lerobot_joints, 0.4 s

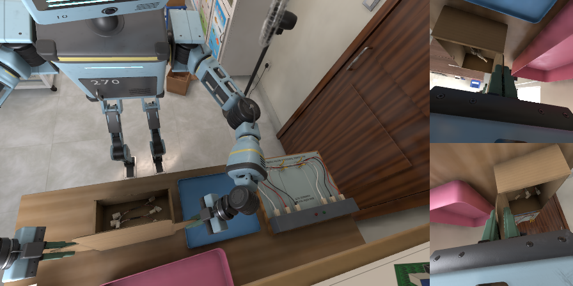R joints 98 35 -68 63 112 -72 -66, 643 -172 152, 6 70 -71, -100 9 0, 11. L joints 101 33 -75 58 118 -72 -72, 650 167 145, 4 -71 -70, 100 4 1, 2. Torso joints 415. Base. Camera 750 85 860, -45 29 -84, 25 95 19
{"right_j1.pos": 98.0, "right_j2.pos": 35.0, "right_j3.pos": -67.8, "right_j4.pos": 63.1, "right_j5.pos": 111.8, "right_j6.pos": -72.4, "right_j7.pos": -65.6, "right_grip.pos": 10, "left_j1.pos": 101.2, "left_j2.pos": 33.0, "left_j3.pos": -74.5, "left_j4.pos": 57.8, "left_j5.pos": 118.2, "left_j6.pos": -71.5, "left_j7.pos": -72.1, "left_grip.pos": 2, "t1.pos": 414.8, "forward.pos": 0.0, "left.pos": 0.0, "turn_left.pos": 0.0}

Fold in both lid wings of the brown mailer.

{"right_j1.pos": 99.0, "right_j2.pos": 47.1, "right_j3.pos": -76.9, "right_j4.pos": 90.1, "right_j5.pos": 97.3, "right_j6.pos": -48.7, "right_j7.pos": -26.7, "right_grip.pos": 10, "left_j1.pos": 100.5, "left_j2.pos": 44.1, "left_j3.pos": -79.3, "left_j4.pos": 82.2, "left_j5.pos": 106.8, "left_j6.pos": -50.7, "left_j7.pos": -41.0, "left_grip.pos": 0, "t1.pos": 414.6, "forward.pos": 0.0, "left.pos": -0.1, "turn_left.pos": 0.0}
